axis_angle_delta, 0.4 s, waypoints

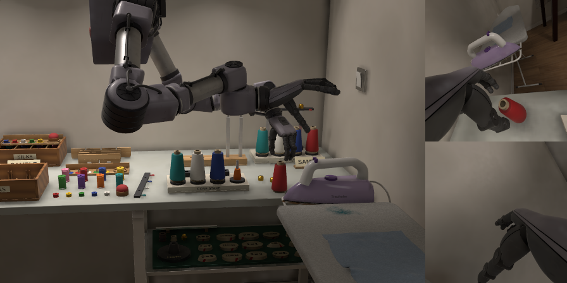R 506 -353 419, 80 -19 -57, 58 4 81, 96, tips 15 -12 123, 26 105 124, 5 106 125, -16 106 122, -40 102 103. L 536 178 142, -1 0 -100, -49 87 0, 68, tips 15 -6 125, 24 -88 126, 5 -88 125, -11 -40 66, -27 -38 60. Base. Camera 85 -1675 704, 11 96 -26, 99 -11 1

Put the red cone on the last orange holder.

right position: 0.0 0.0 0.0; rotation: 0.80 0.38 0.46 0.1; thumb: 0.0 0.0 0.0; index: 0.0 0.0 0.0; ring: 0.0 0.0 0.0
left position: 0.1 0.0 -0.7; rotation: 0.29 -0.90 0.33 0.4; gripper: 6.7; thumb: 0.0 -0.1 0.0; index: 0.0 0.0 0.0; ring: 0.0 0.0 0.0; little: 0.0 0.0 -0.1
base: 0.0 0.0 0.0
